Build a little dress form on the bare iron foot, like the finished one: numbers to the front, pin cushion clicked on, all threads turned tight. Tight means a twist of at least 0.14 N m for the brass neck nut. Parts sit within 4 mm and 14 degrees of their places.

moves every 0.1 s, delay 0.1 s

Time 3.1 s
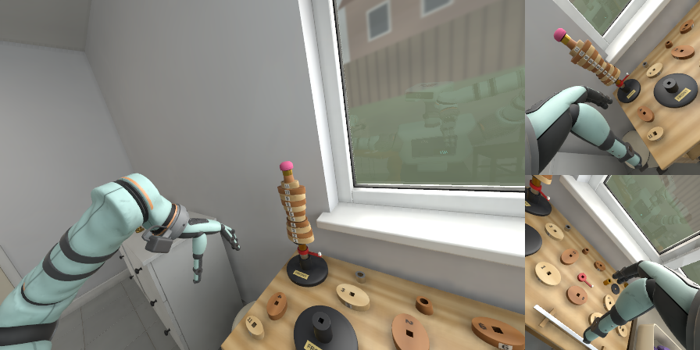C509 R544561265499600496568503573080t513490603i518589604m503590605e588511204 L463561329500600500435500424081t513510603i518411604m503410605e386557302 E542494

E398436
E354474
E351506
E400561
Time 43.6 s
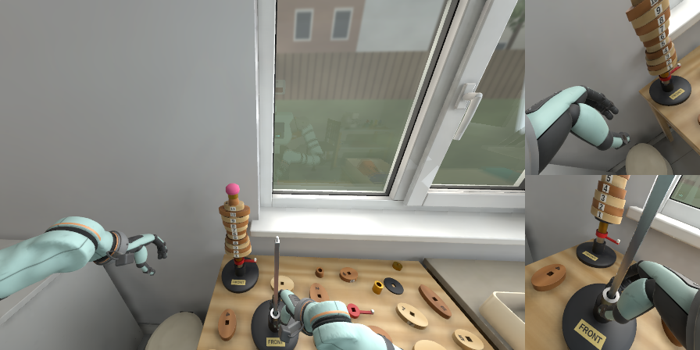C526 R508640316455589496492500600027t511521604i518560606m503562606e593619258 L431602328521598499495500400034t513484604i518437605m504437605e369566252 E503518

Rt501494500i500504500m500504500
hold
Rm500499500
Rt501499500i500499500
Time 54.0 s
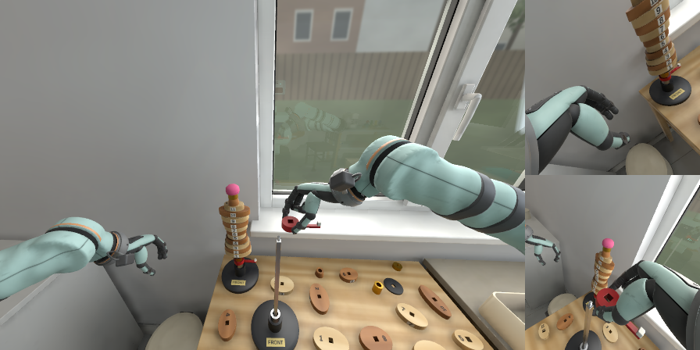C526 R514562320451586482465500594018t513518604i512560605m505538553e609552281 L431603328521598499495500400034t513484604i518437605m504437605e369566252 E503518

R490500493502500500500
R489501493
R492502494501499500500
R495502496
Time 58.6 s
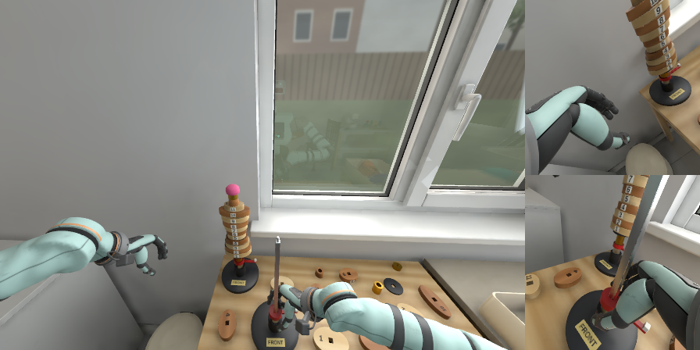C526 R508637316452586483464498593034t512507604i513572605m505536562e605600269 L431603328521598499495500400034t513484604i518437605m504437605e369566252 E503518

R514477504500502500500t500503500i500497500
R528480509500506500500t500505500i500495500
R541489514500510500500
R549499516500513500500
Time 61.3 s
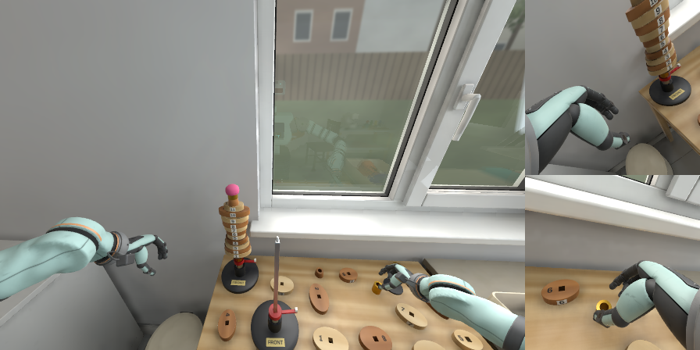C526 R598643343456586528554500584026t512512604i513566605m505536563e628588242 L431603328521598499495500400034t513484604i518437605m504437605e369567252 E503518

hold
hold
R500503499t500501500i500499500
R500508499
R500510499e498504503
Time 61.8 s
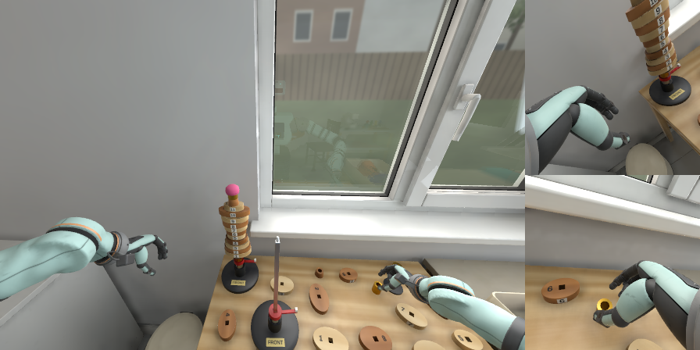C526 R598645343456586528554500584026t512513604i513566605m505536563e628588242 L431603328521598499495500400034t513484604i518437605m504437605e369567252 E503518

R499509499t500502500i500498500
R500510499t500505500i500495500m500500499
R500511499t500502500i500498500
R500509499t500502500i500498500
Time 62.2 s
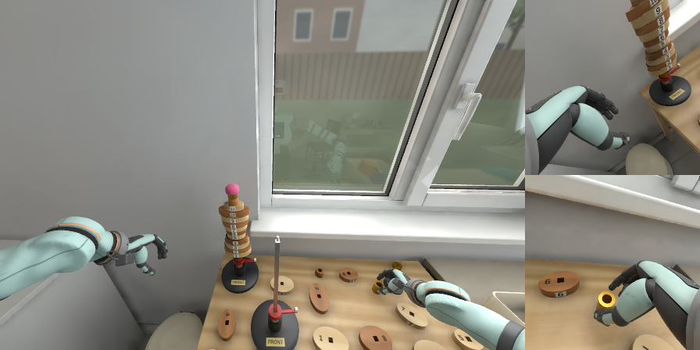C526 R598650343456586528554500584021t513515604i513563605m505536562e627590243 L431602328521598499495500400034t513484604i518437605m504437605e369566252 E503518

R500505499t501509499i501491499m500500499
R500502499t500501500i500499500m500500501
Rt500508499i500492499m500500499
Rt499498500i499503500m500500501
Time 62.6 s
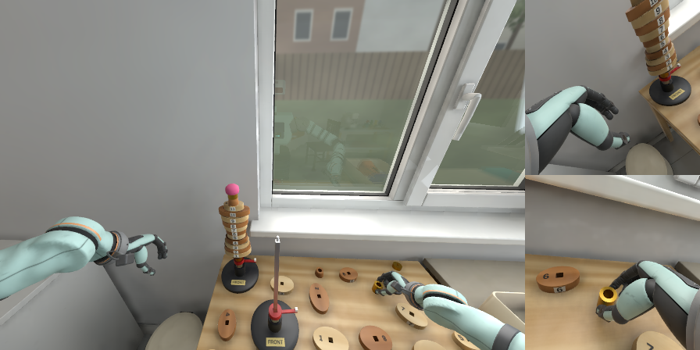C526 R598652343456586528554500584015t513520604i513559605m505536562e626592243 L431602328521598499495500400034t513484604i518437605m504437605e369566252 E503518

Rt500500501i500499500
Rt500501500i500498500
Rt501510498i501489498m500501498
Rt501518495i502482495m500500497
Rt502519494i503482494
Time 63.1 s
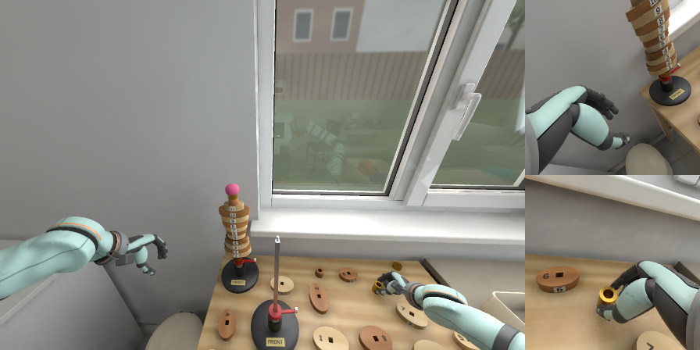C526 R598652343456586528554500584011t513522604i513555605m505537561e626592243 L431602328521598499495500400034t513484604i518437605m504437605e369566252 E503518

Rt502519494i503482494m500500497
hold
Rm500500497
hold
R500496499m500500497
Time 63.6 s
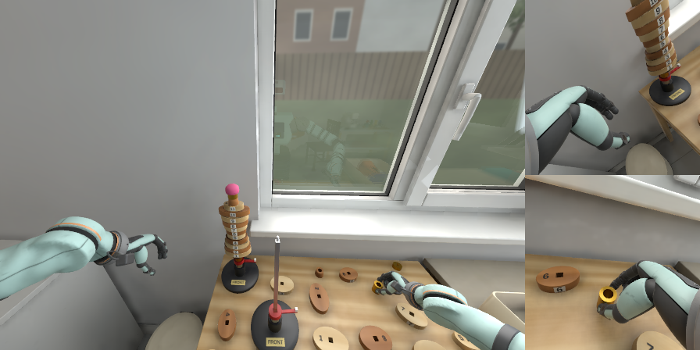C526 R598652343456586528554500584010t513523604i515555605m505537557e625592243 L431602328521598499495500400034t513484604i518437605m504437605e369566252 E503518

R499485499
R496472499500499499500
R485462499500496499500m500501498
R474455499500494500500
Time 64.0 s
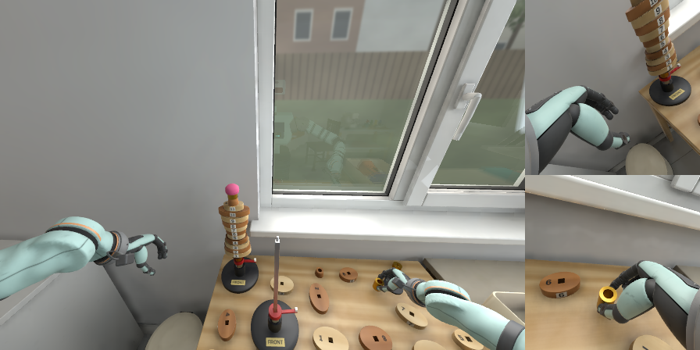C526 R598646343457586528554500584010t512523604i515555605m505537555e627589243 L431602328521598499495500400034t513484604i518437605m504437605e369566252 E503518

R465454498500493501500
R459455497500492500500
R457456496500490500500
R457457495500489501500
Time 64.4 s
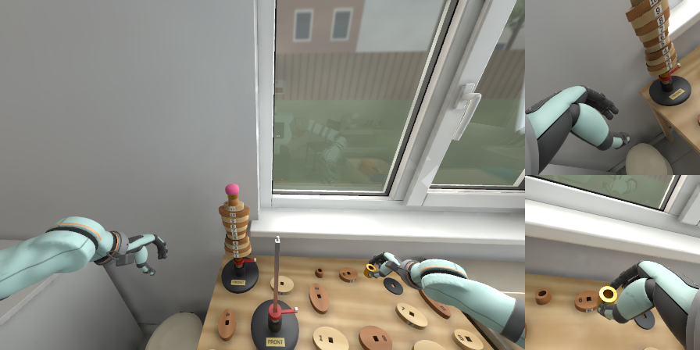C526 R583628342455586523545500589010t512523604i515555605m505537553e629581246 L431602328521598499495500400034t513484604i518437605m504437605e369566252 E503518

R456457493500489501500t504518494
R456457492500489501500
R457458490500489500500
R457458489500489500500
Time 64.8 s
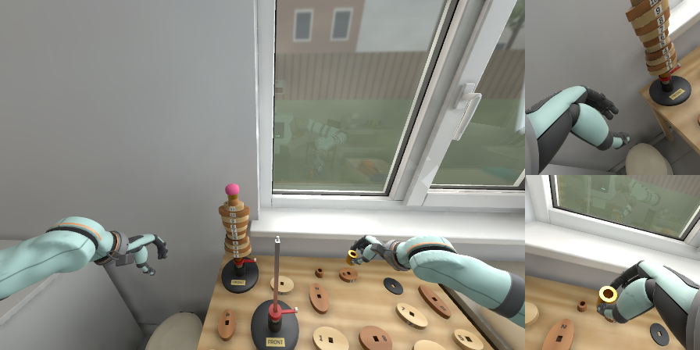C526 R564609339451586516530500595010t513523604i515555605m505537553e627575253 L431602328521598499495500400034t513484604i518437605m504437605e369566252 E503518

R458457487500488501500
R458457486500488501500
R458458485500489500500
R459458484500490500500
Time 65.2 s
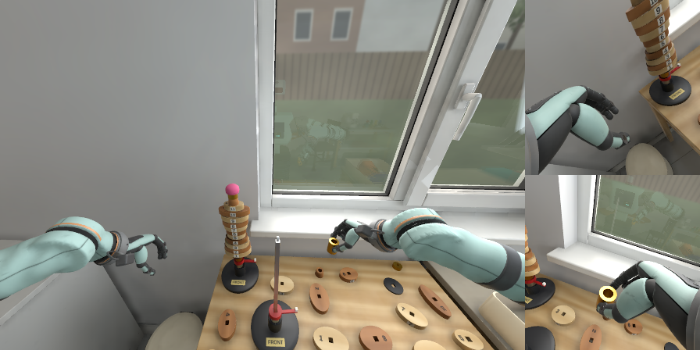C526 R545591334449586507514500599010t514523604i515555605m505537553e623569263 L431602328521598499495500400034t513484604i518437605m504437605e369566252 E503518

R459458484500490501500
R459458483500491501500
R460459483500492500500
R462461483500493500500
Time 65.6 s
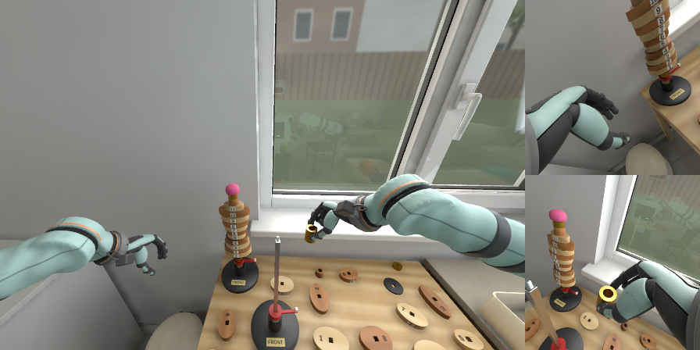C526 R527574327449586500499500600010t514523604i515555605m505537553e615560275 L431602328521598499495500400034t513484604i518437605m504437605e369566252 E503518

R469467485500495501500
R478475489
R489486493
hold
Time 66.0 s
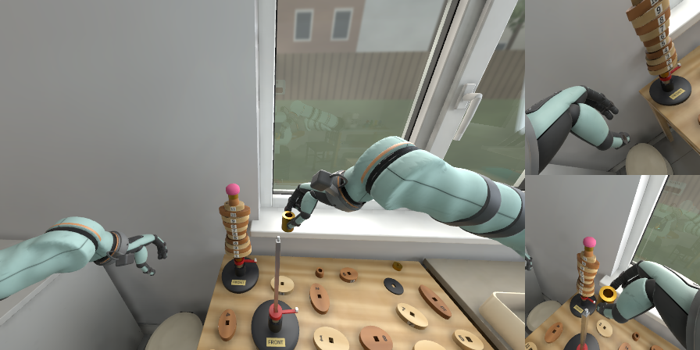C526 R513560321449586496492500600010t514523604i515555605m505537553e606549283 L431602328521598499495500400034t513484604i518437605m504437605e369566252 E503518

hold
hold
hold
hold
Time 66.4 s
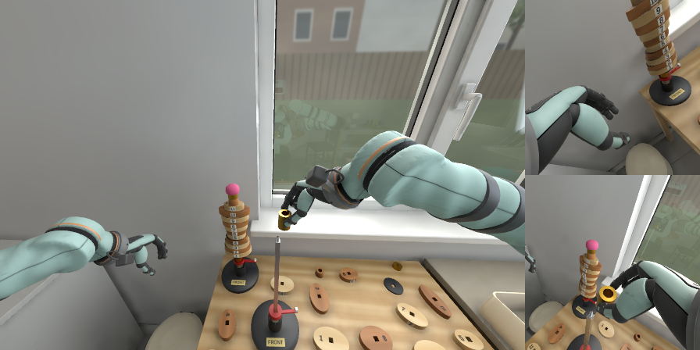C526 R512559321449586496492500600010t514523604i515555605m505537553e605549284 L431602328521598499495500400034t513484604i518437605m504437605e369566252 E503518

hold
hold
R502498499
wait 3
R495500493501500499500
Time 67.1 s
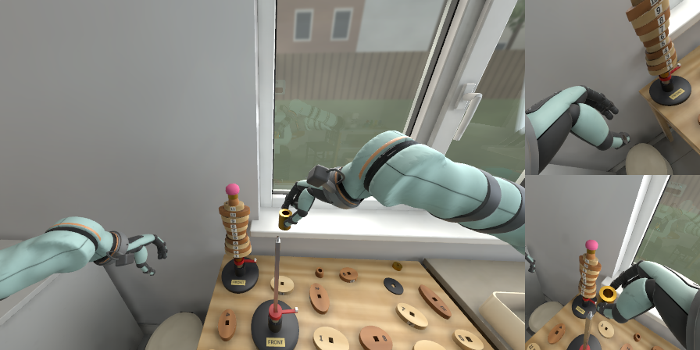C526 R512559321449586496492500600010t514523604i515555605m505537553e605549284 L431602328521598499495500400034t513484604i518437605m504437605e369566252 E503518

R491502489501500498500
R491502490501500498500
R494502493
R498504495
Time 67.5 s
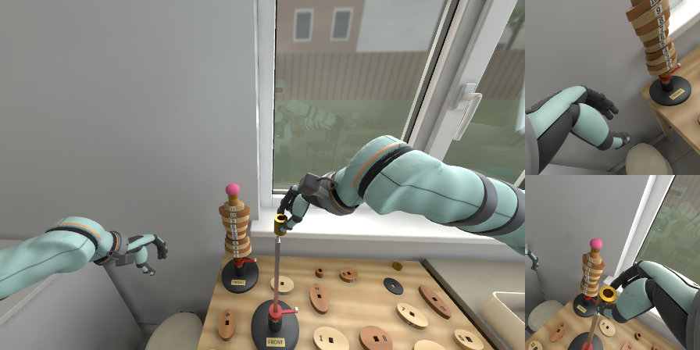C526 R509560318451587497492499600010t514523604i515555605m505537553e603547285 L431602328521598499495500400034t513484604i518437605m504437605e369566252 E503518

R501505498
R502507499
R501508499
R500510499
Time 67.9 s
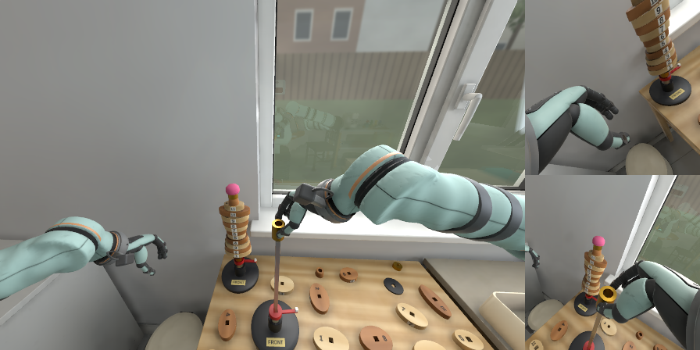C526 R509563317451587497492499600010t514523604i515555605m505537553e603549285 L431602328521598499495500400034t513484604i518437605m504437605e369566252 E503518

R500510498
R501505498
hold
hold
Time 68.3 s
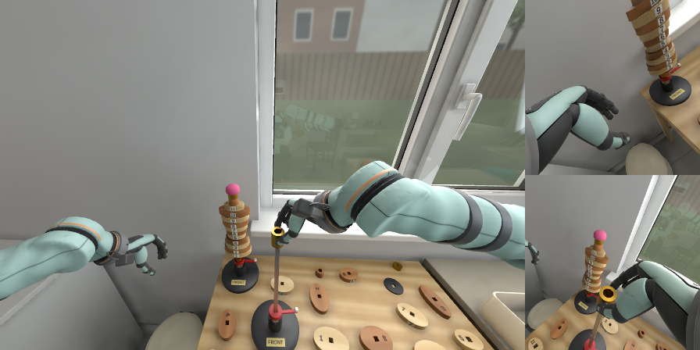C526 R508567317451587497492499600010t514523604i515555605m505537553e603551285 L431602328521598499495500400034t513484604i518437605m504437605e369566252 E503518

R501499499
R501501499
R501512499
R501524498
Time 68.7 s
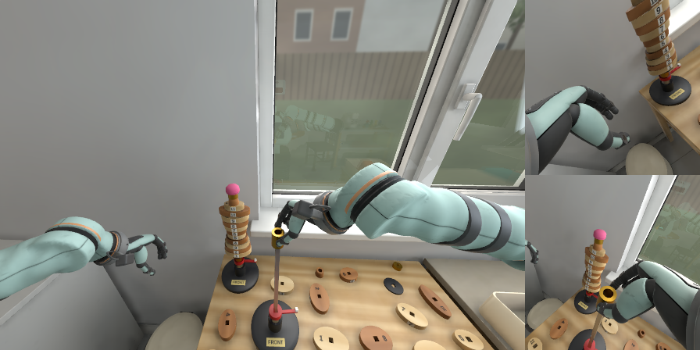C526 R509569317451587497492499600010t514523604i515555605m505537553e603552285 L431602328521598499495500400034t513484604i518437605m504437605e369566252 E503518

R501533498
R501537498
R501538497e501534497
R500538498
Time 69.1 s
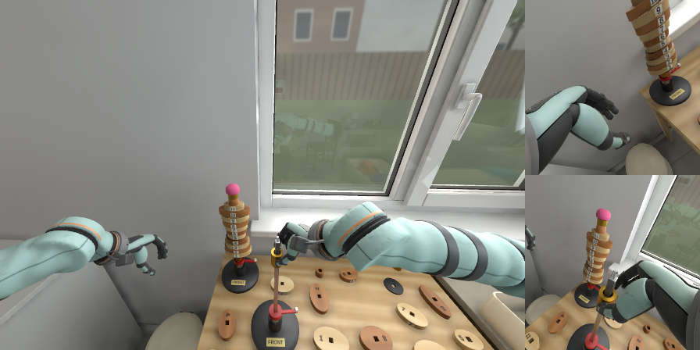C526 R509584317451587497492499600010t514523604i515555605m505537553e604562285 L431602328521598499495500400034t513484604i518437605m504437605e369566252 E503518

R500539498
R501539497
R501538497
R500539497t502517495i502481493
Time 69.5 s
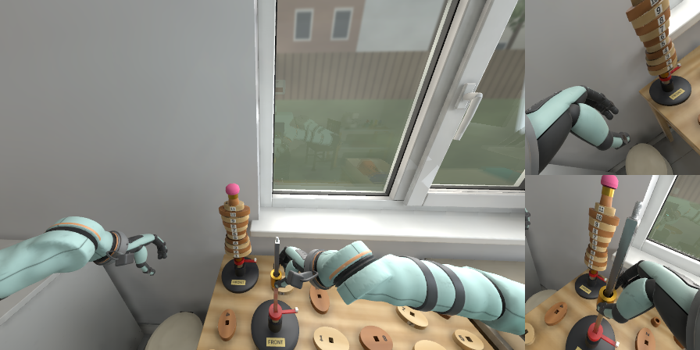C526 R509602316451587497492499600010t514524604i515555605m505537553e605576282 L431602328521598499495500400034t513484604i518437605m504437605e369566251 E503518

R500539497
R500538497
R500535497
R500531496
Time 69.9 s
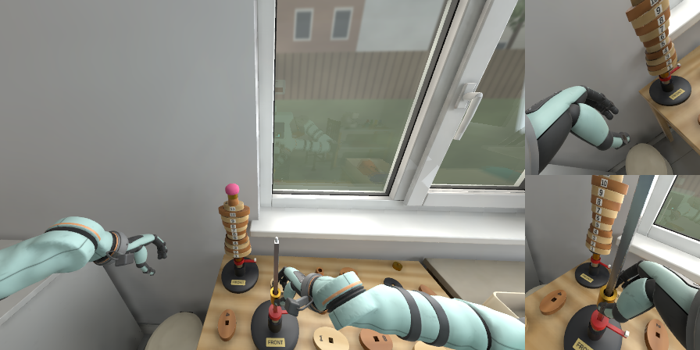C526 R508619316451587497492499600009t513525604i516556605m505537553e604589277 L431602328521598499495500400034t513484604i518437605m504437605e369566251 E503518

R499526496
R499520497t503511497i500483494
R499510497t501503499i499494498
R499503497t500499500i500499500
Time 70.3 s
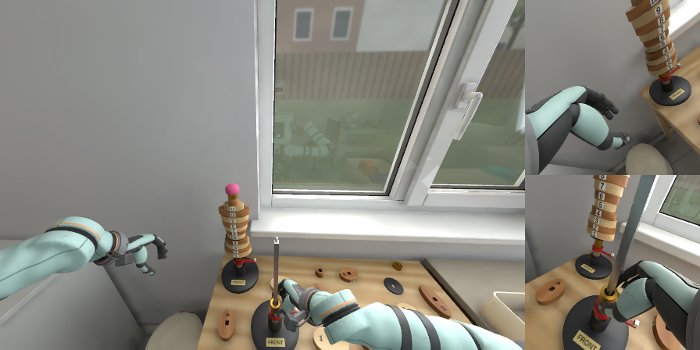C526 R509630316451587497492499600009t513526603i516558606m505537553e604596273 L431602328521598499495500400034t513484604i518437605m504437605e369566251 E503518

Rt500498500i501500500
Rt500497500i501500500
Rt500496500i501500500
Rt500492501i500504500m500500501
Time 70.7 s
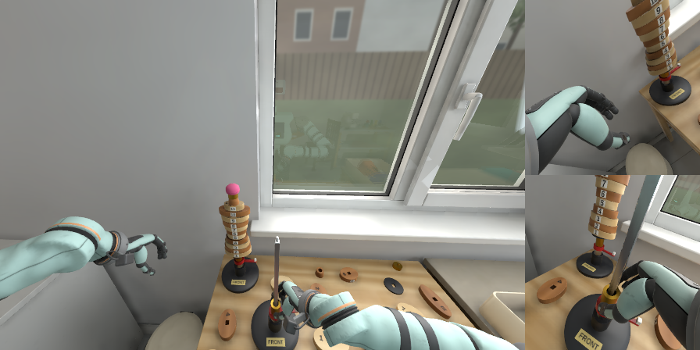C526 R508630316451587497492499600013t513524603i516561606m505537553e604597273 L431602328521598499495500400034t513484604i518437605m504437605e369566252 E503518

Rt500489501i499508500m500499505
Ri497508499m500499506
Ri497503499m500499506
Rm500500505
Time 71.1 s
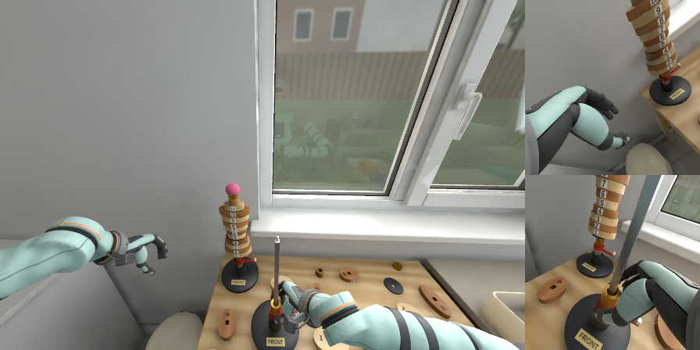C526 R508630316451587497492499600026t513513604i514568605m505536558e604597273 L431602328521598499495500400034t513484604i518437605m504437605e369566252 E503518

hold
Rt500499500
hold
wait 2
R508488500t500494500i500505500
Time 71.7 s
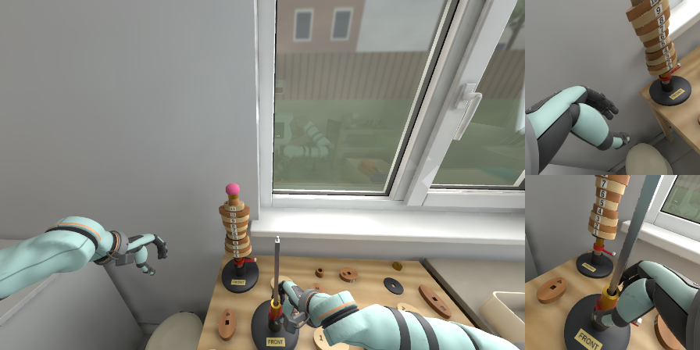C526 R508630316451587497492499600027t513512604i513568605m505536562e604597273 L431602328521598499495500400034t513484604i518437605m504437605e369566252 E503518

R517480503t500489500i500511500
R531489510500505500500t500485500i500514500
R544503517500510500500e525487482
R551512521500513500500i500505500e524491478
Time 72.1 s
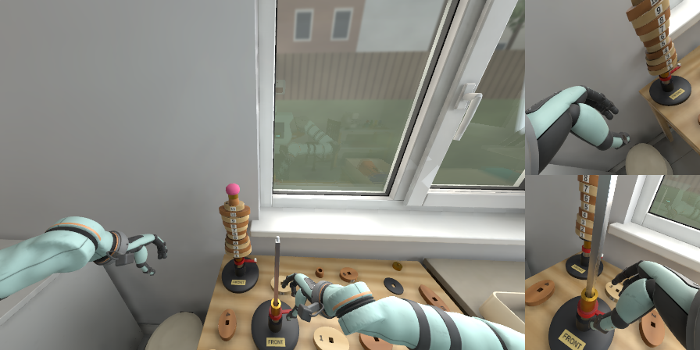C526 R518626319451587500497499600045t513500605i513580605m505536562e610592271 L431602328521598499495500400034t513484604i518437605m504437605e369566252 E503518

R552515521500515501500e520496477
R552517521501518500500e516500478
R552517521500520500500
R553516520500520500500
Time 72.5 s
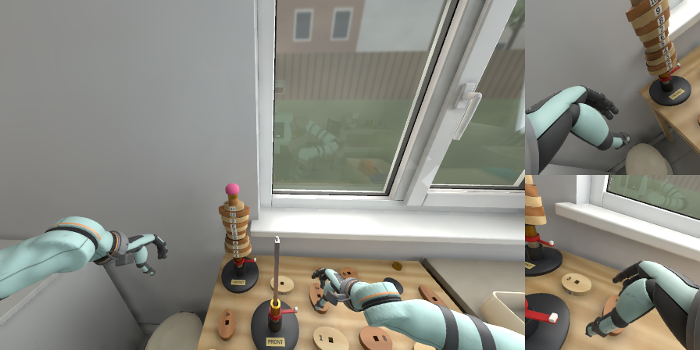C526 R541633329451587512521499598051t513496604i513583605m505536562e619589261 L431602328521598499495500400034t513484604i518437605m504437605e369566252 E503518

R554515519501521500500
R554512517501522500500
R555510515500522500500e506499489
R557508512500522500500e506497491
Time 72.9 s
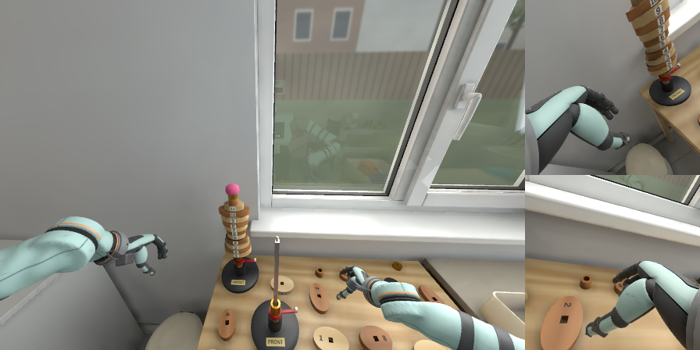C526 R565640338457586526551499586051t513496604i513583605m505536562e622590253 L431602328521598499495500400034t513484604i518437605m504437605e369566252 E503518

R557506510500521500500e505498491
R557506509501520500500e504499491
R557506507501519500500e503499493
R557508505500518500500e503499494
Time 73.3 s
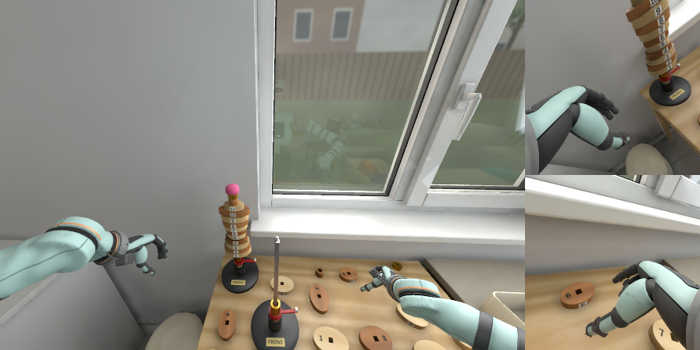C526 R591643343466586538575500567051t513496604i513583605m505536562e625589249 L431602328521598499495500400034t513484604i518437605m504437605e369566252 E503518

R555508504500516500500e502499496
R545506502500512500500e501500498
R532504501501509500500e500501499
R517502501
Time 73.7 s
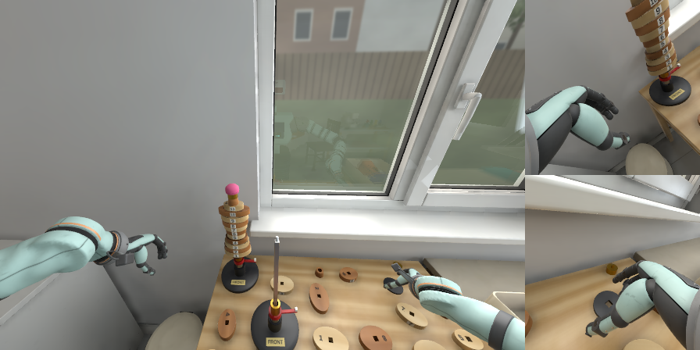C526 R613647345474586544587501550051t513496604i513583605m505536562e626587246 L431602328521598499495500400034t513484604i518437605m504437605e369566252 E503518

R505499500500501499500
hold
hold
hold
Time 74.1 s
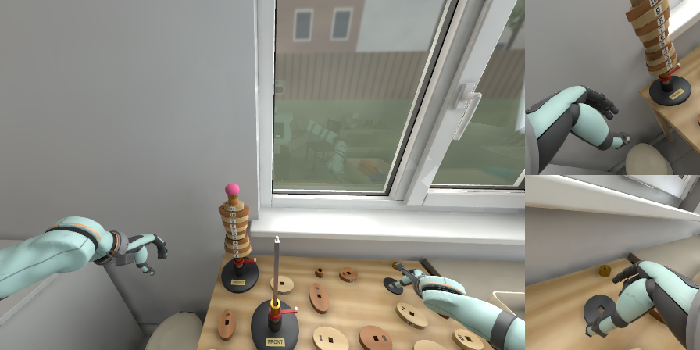C526 R616647346476586545588500548051t513496604i513583605m505536562e627587246 L431602328521598499495500400034t513484604i518437605m504437605e369566252 E503518

hold
R499499499
R498499500
hold
R500498499
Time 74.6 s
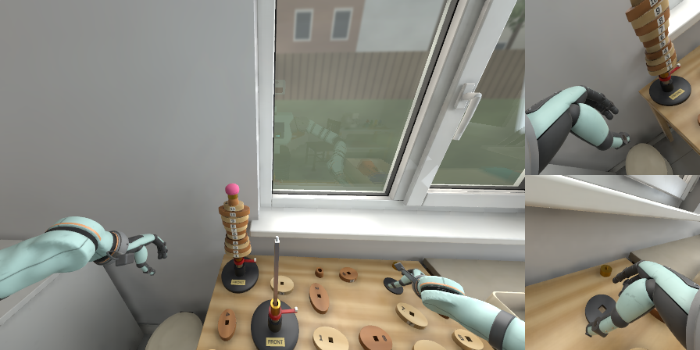C526 R615648346476586545588500548051t513496604i513583605m505536562e626588246 L431602328521598499495500400034t513484604i518437605m504437605e369566252 E503518

hold
hold
R500504499500499500500t500501500i500499500
R500509498500497500500t500503500i500497500
R500511498t500506501i500495501
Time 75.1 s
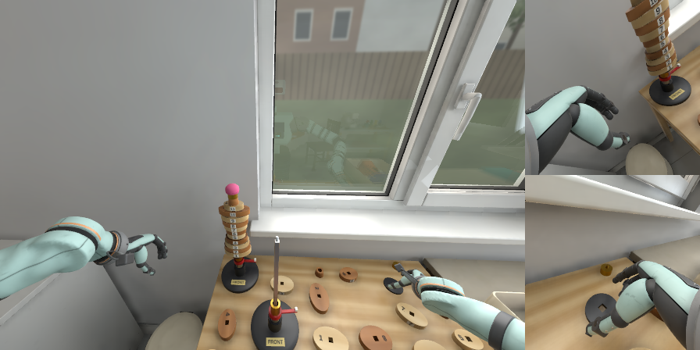C526 R615649346475586545587500549050t513496604i513582605m505536562e626588246 L431602328521598499495500400034t513484604i518437605m504437605e369566252 E503518

R500510499t500502500i500498500
R500507499t500504501i500496501
R500504499t500510501i500490501m500500498
R500501499t500502500i500498500m500500501
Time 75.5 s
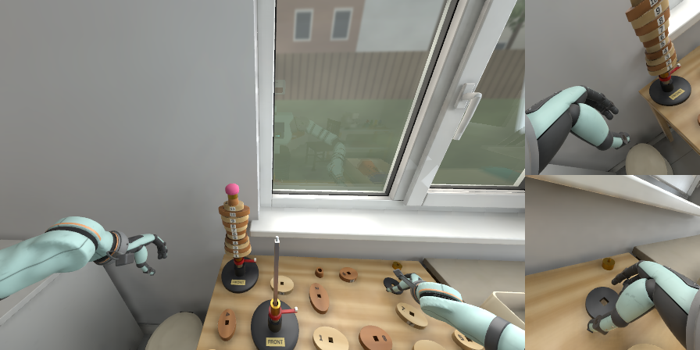C526 R615653345474586545587500550043t513501605i513577606m505536562e625591246 L431602328521598499495500400034t513484604i518437605m504437605e369566252 E503518

Rt500506500i500494500m500500499
R500499499t500495499i500505499m500500501
Rt500500499i500500499
R500499499t500496499i500504499
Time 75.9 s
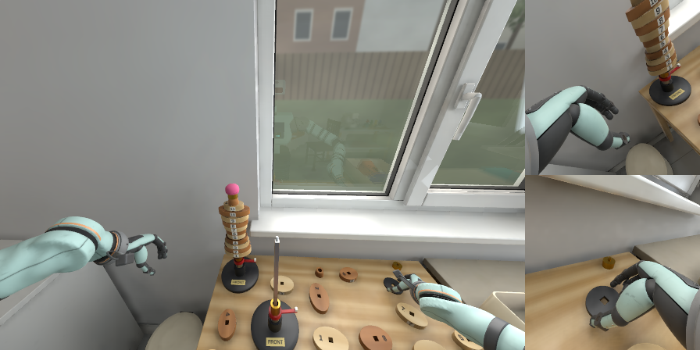C526 R615654345474586545587500550038t513504605i513574606m505536562e625591246 L431602328521598499495500400034t513484604i518437605m504437605e369566252 E503518

Rt500500499i500500499
Rt500505500i500495500
hold
Rt500506500i500494500
R500499499t500504500i500495500
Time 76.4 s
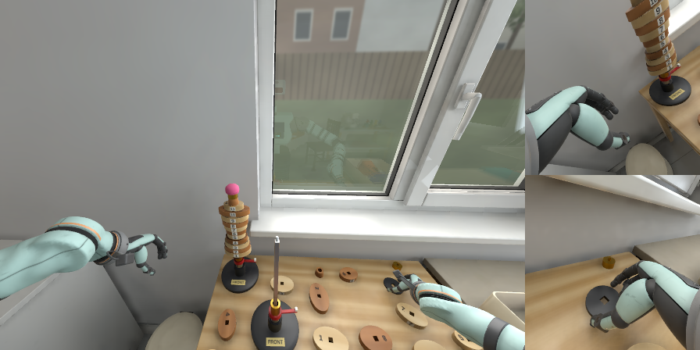C526 R615654345474586545587500550034t513507604i513571605m505536562e625591246 L431602328521598499495500400034t513484604i518437605m504437605e369566252 E503518

Rt500504500i500495500
Rt500504500i500495500
Rt500504500i499500500
Rt500504500i500501500
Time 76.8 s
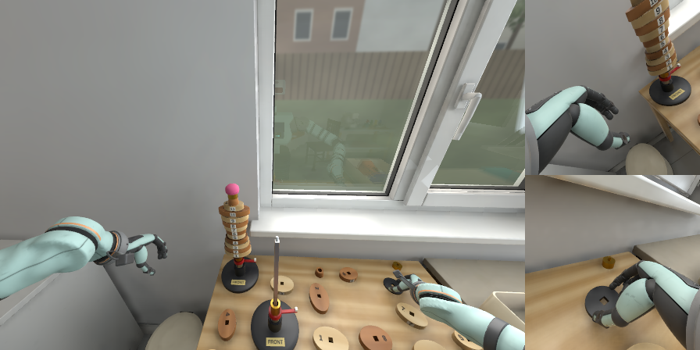C526 R615654345474586545587500550027t513511604i513566605m505536562e625591246 L431602328521598499495500400034t513484604i518437605m504437605e369566252 E503518

Rt500505500i500494500
Rt501516498i502482497m500500498
Rt502526493i503471492m500500497
hold
Rt501519496i502481495m500500497
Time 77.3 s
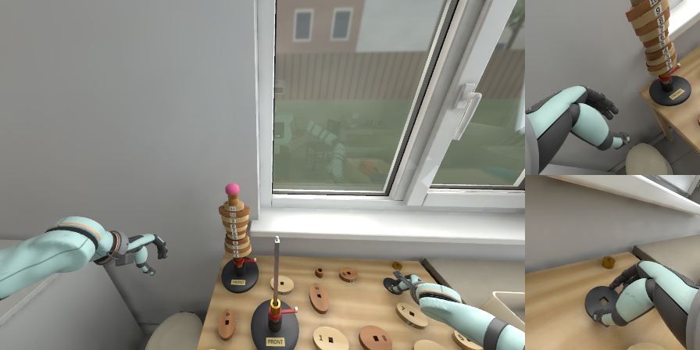C526 R615654345474586545587500550026t513512605i512565606m505537561e625591246 L431602328521598499495500400034t513484604i518437605m504437605e369566252 E503518

Rt501520496i503480495
R500499499t502523495i504477494m500500497
Rt501521496i503479495
Rt501514498i502486498m500500497
